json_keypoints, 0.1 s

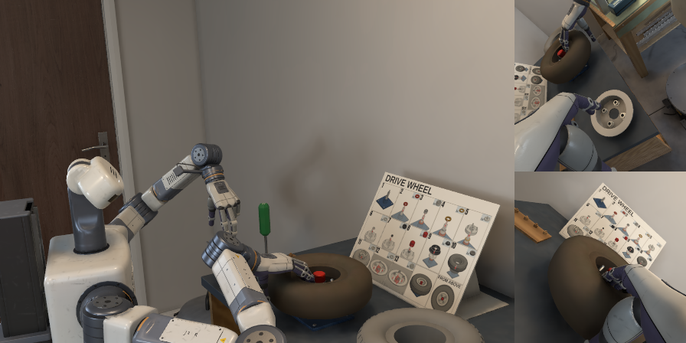R 481 -83 925, 34 9 -94, 90 25 35, 96, tips 15 -12 123, 21 107 123, 4 106 126, -12 107 122, -28 103 103. L 406 300 972, -3 8 -100, -26 96 8, 96, tips 15 12 123, 24 -106 124, 6 -106 126, -10 -40 66, -22 -39 60. Base. Camera 86 -1429 1562, 24 94 -24, 96 -26 -6
{"right": {"points": [440.4, -93.6, 1036.8, 429.0, -96.9, 904.1, 533.7, -68.4, 945.1], "thumb": [14.7, -12.2, 122.8], "index": [20.5, 107.0, 123.3], "middle": [4.1, 106.3, 125.6], "ring": [-12.4, 106.9, 121.8], "little": [-27.7, 103.4, 102.8]}, "left": {"points": [409.4, 290.5, 1091.6, 391.1, 355.9, 976.9, 421.7, 244.5, 967.1], "thumb": [15.1, 12.5, 122.9], "index": [24.1, -105.8, 124.3], "middle": [6.2, -106.5, 125.6], "ring": [-10.2, -39.8, 65.9], "little": [-21.7, -39.2, 60.0]}, "base": [0.0, 0.0, 0.000]}

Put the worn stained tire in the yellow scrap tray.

{"right": {"points": [443.0, -93.2, 1034.5, 430.1, -97.0, 901.9, 535.3, -68.4, 941.6], "thumb": [14.8, -12.2, 122.8], "index": [20.7, 105.4, 123.9], "middle": [4.1, 106.4, 125.6], "ring": [-12.6, 107.0, 122.0], "little": [-27.7, 104.7, 101.9]}, "left": {"points": [410.7, 290.7, 1091.0, 392.1, 356.1, 976.3, 422.7, 244.6, 966.5], "thumb": [15.0, 12.7, 123.2], "index": [24.1, -106.0, 124.4], "middle": [5.5, -106.3, 125.3], "ring": [-10.3, -39.9, 65.9], "little": [-21.4, -39.2, 59.9]}, "base": [-0.1, 0.0, 0.000]}
